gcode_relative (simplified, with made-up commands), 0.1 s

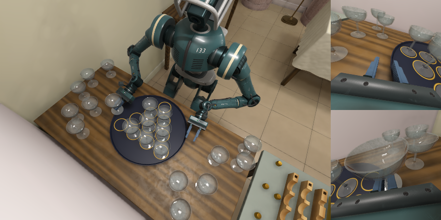R 488 -257 78, 92 -12 -37, -13 -99 0, 9. L 392 219 48, 93 9 -36, 9 -100 0, 37. Base. Camera 780 261 937, -45 -26 -86, -55 84 3

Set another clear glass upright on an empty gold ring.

T1 G91 G1 X3.3 Y5.8 Z0.2 A-0.1 B0.0 C2.5 S6.4
T2 G91 G1 X-2.6 Y6.6 Z-0.4 A0.0 B0.0 C4.1 S37.5
